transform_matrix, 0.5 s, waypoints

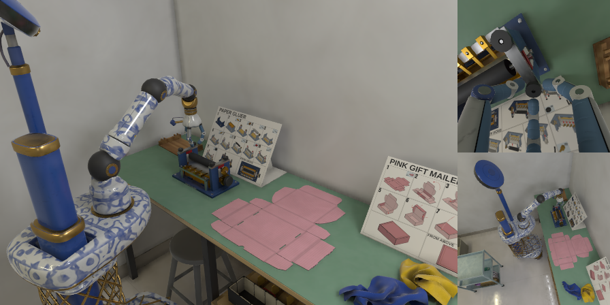R 626 36 155, 0 0 -100, 96 28 0, 32, tips 0 -24 146, 21 12 147, -21 12 147. Base. Camera -745 -1068 915, 75 50 -43, 53 -85 -6
matrix: -0.278 0.961 -0.002 0.626 0.961 0.278 -0.005 0.036 -0.004 -0.003 -1.000 0.155; gripper: 0.032; thumb: 0.000 -0.024 0.146; index: 0.021 0.012 0.147; middle: -0.021 0.012 0.147
base: 0.000 0.000 0.000

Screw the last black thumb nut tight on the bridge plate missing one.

matrix: -0.985 0.172 -0.005 0.626 0.172 0.985 0.002 0.036 0.005 0.001 -1.000 0.154; index: 0.020 0.011 0.147
